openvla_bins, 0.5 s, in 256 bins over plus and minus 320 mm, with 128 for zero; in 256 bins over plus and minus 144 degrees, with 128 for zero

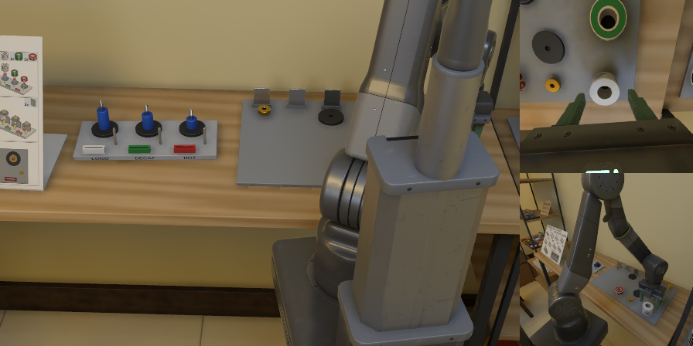R 382 -51 1511, -2 78 63, 100 0 3, 70. Base. Camera 975, 1 -78 -62

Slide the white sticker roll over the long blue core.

127 133 131 128 128 128 161 128 128 128
